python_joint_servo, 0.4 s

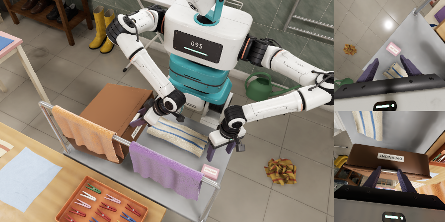R joints 115 -1 -123 88 -70 98 -14, 426 -123 191, 0 -61 -79, 100 0 0, 60. L joints 119 51 -128 118 -81 69 -70, 398 238 138, 1 0 -100, 76 -65 0, 80. Torso joints 386. Base. Camera 950 232 1066, -56 -24 -79, -44 90 4
right.servo_j([2.010, -0.023, -2.145, 1.538, -1.215, 1.702, -0.247])
right.gripper.move(0.060)
left.servo_j([2.076, 0.888, -2.230, 2.067, -1.409, 1.204, -1.228])
left.gripper.move(0.080)
torso.move(0.386)
base.move(0.000, 0.000, 0.000)

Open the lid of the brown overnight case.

right.servo_j([2.102, 0.055, -2.102, 1.580, -1.180, 1.768, -0.292])
right.gripper.move(0.053)
left.servo_j([2.076, 0.890, -2.231, 2.068, -1.411, 1.203, -1.229])
